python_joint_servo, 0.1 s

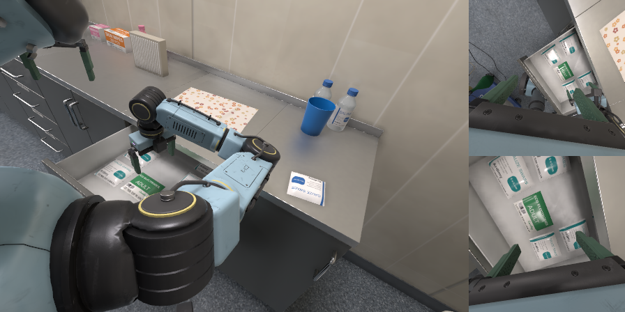R joints 61 42 -61 114 70 -101 27, 421 -179 156, 8 5 -100, 58 -81 1, 110. L joints 116 3 -101 56 -63 98 -128, 515 15 386, 0 0 -100, 0 -100 0, 110. Torso joints 223. Camera -107 -254 656, 70 -24 -67, -22 -97 12
right.servo_j([1.068, 0.735, -1.069, 1.983, 1.229, -1.765, 0.479])
right.gripper.move(0.110)
left.servo_j([2.029, 0.059, -1.756, 0.971, -1.107, 1.705, -2.241])
left.gripper.move(0.110)
torso.move(0.223)

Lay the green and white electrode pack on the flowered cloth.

right.servo_j([1.041, 0.631, -1.128, 1.890, 1.140, -1.699, 0.419])
